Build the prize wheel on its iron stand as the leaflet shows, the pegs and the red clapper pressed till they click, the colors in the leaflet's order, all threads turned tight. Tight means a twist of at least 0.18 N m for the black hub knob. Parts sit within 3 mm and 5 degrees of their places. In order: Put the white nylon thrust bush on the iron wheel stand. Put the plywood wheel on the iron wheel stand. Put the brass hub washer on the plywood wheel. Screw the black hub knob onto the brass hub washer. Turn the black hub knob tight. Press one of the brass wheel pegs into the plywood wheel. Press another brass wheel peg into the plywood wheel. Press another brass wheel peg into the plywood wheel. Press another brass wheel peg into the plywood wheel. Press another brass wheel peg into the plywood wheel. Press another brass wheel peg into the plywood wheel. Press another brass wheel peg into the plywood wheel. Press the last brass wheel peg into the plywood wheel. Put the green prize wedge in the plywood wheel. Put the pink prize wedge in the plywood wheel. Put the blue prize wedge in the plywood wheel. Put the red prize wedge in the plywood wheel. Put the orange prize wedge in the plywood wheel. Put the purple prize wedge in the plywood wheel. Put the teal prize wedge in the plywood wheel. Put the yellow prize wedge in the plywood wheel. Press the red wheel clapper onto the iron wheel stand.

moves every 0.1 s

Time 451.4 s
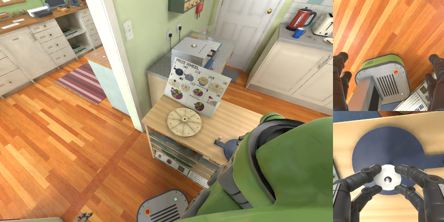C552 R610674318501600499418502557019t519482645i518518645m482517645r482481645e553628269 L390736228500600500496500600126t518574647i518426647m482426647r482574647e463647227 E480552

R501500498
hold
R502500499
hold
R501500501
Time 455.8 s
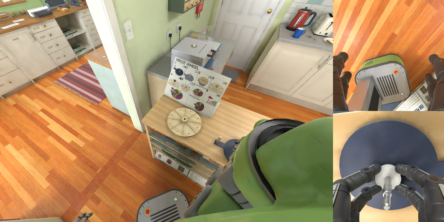C552 R610687318501600499418502557021t520482645i518518645m482518645r482481646e552633269 L390736228500600500496500600126t518574647i518426647m482426647r482574647e463647227 E480552

Rt499498500i500501500m500502500r500499500
Rt500498500i500502500m500502500r500498500
Rt500498500i500502500m500502500r500498500
R500500500t500491500i500510500m500510500r500491500
Rt499491501i500510501m500512501r500491500
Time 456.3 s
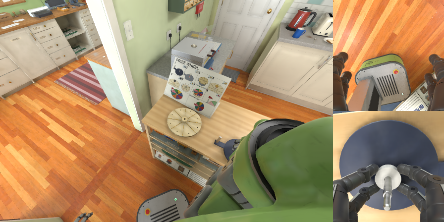C552 R610687318501600498418502557034t519475645i518524645m482524646r482475646e552633269 L390736228500600500496500600126t518574647i518426647m482426647r482574647e462647227 E480552

Rt499493501i500508501m500509501r500493500
hold
hold
hold
R500488499i500501500
R499476501
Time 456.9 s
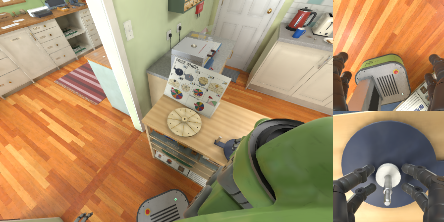C552 R610684318501600499418502557044t518470646i518530646m482531647r482470646e552633269 L390736228500600500496500600126t518574647i518426647m482426647r482574647e462647227 E480552

R496463507
R491457514
R483460526
R474470535500499501500e504482514 Le500501500
R466481539e500488514
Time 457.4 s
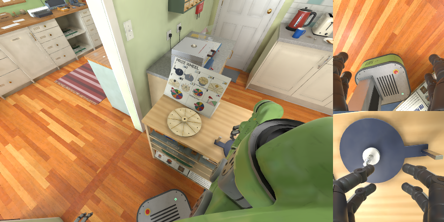C552 R602666331501600499417502556044t518470646i518530646m482531647r482470646e554624273 L390736228500600500496500600126t518574647i518426647m482426647r482574647e463647228 E480552

R460489537501499501500e497495512
R455495534501499501500e494500510
R453498531501498501500
R451499528
R449499526501499501500e491497508 Le500501500
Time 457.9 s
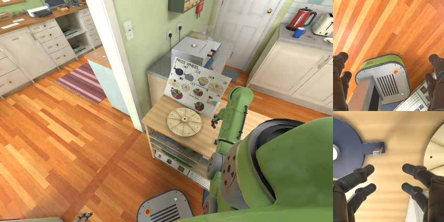C552 R580663346501600499416502554044t518470646i518530646m482531647r482470646e551623279 L390736228500600500496500600126t518574647i518426647m482426647r482574647e463647227 E480552

R448500523501499501500
R448500522501498501500
R450500525
R451500528501499501500
R452500531501499501500
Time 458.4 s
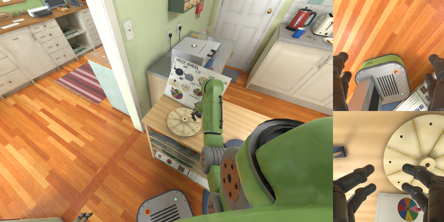C552 R551664361501600499415501552044t518470646i518530646m482531647r482470646e546623287 L390736228500600500496500600126t518574647i518426647m482426647r482574647e463647227 E480552

R454502531501499501500
R457508530501499501500
R462514527
R474518519
R487518509
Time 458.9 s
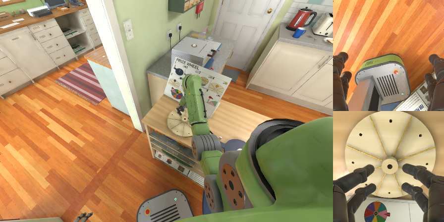C552 R533670374501600499414501551044t518470646i518530646m482531647r482470646e540624300 L391736228500600500496500600126t518574647i518426647m482426647r482574647e463647227 E480552

R496512502
hold
hold
hold
R501508499
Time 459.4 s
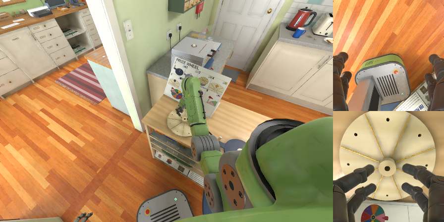C552 R532672375500600500414500551044t518470646i518530646m482531647r482470646e540626300 L390736228500600500496500600126t518574647i518426647m482426647r482574647e463647227 E480552

R502516498
R502521498
R502522498
R501519498
R501514499
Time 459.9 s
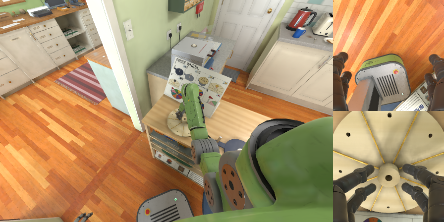C552 R533682374500600500414500551044t518470646i518530646m482531647r482470646e540631298 L390736228500600500496500600126t518574647i518426647m482426647r482574647e463647227 E480552

R500510499
R500507499
R500504499
hold
hold
Rt500502500i500498500m500497500r500502500
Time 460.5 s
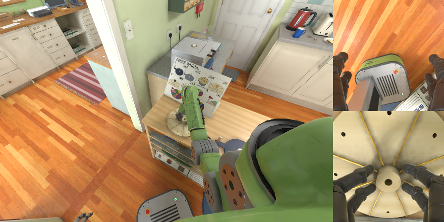C552 R533686374500600500414500551044t518470646i518530646m482531647r482470646e540632298 L390736228500600500496500600126t518574647i518426647m482426647r482574647e463647227 E480552

Rt500508500i500492500m500492500r500508500
Rt500511500i500488500m500488500r500511500
Rt500511500i500488500m500488500r500511500
Rt500510500i500489500m500489500r500511500
Rt500505499i500493498m500493498r500507498
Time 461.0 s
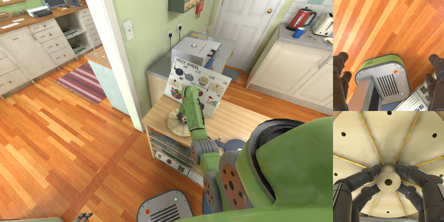C552 R533686374500600500414500551019t519483647i518518647m482520647r482480647e540632298 L390736228500600500496500600126t518574647i518426647m482426647r482574647e463647227 E480552

Rt500509496i500486494m500484493r500516494
Rt500515492i500479489m500475487r500524488
Rm500476488
Rt499511495i500483492m500477490r500523490
Rt499506498i500488495m500481492r500519492
Rt499505498
hold
Ri500489495
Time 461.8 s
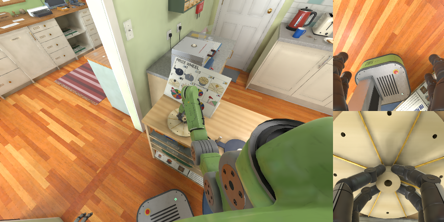C552 R533686374500600500414500551007t519489644i518512644m482518646r482480646e540632298 L390736228500600500496500600126t518574647i518426647m482426647r482574647e463647227 E480552

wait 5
R500497499
hold
hold
hold
R501488499
R501476499
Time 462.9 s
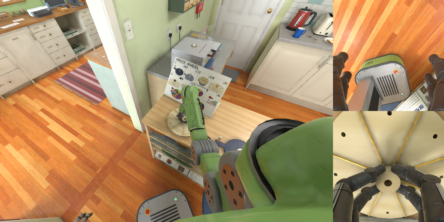C552 R533684374500600500414500551007t519489644i518512644m482518646r482480646e540632298 L390736228500600500496500600126t518574647i518426647m482426647r482574647e463647227 E480552

R500461499t499506497i500487495m500480492r500521492
R501452498t499508496i500485493m500478490r500524490e500477505 Le500501500
R507450494t499510495i500482491m500475488r500526488e502474501 Le500502500
R515457488t499511494i500481490m500474487r500528487e505477495 Le500502500
R527472479500499500500
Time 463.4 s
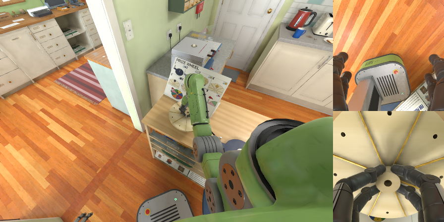C552 R535665372500600501414500551006t519489643i518511644m482518646r482480646e541622297 L390736228500600500496500600126t518574647i518426647m482426647r482574647e463648227 E480552

R539485472
R545494468499499500500
R546496469
R548498472499499499500
R549499475499499499500
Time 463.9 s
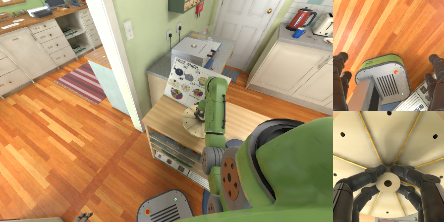C552 R558660358500600501413499550005t519490643i518511643m482517646r482480646e547621285 L390736228500600500496500600126t518574647i518426647m482426647r482574647e463648227 E480552

R550499477499499499500
R551499478
R551499477500499499500
R549498474500498500500
R547498471
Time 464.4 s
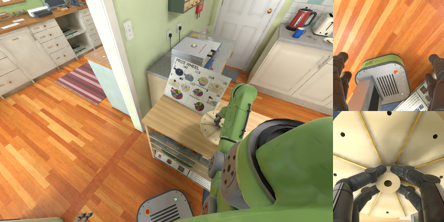C552 R584660346499600501412499548005t519490643i518511643m482517646r482480646e552620279 L390736228500600500496500600126t518574647i518426647m482426647r482574647e463648227 E480552

R546498469499499499500
R543499466
R540498463
R533500460500499499500
R526501459e498504486
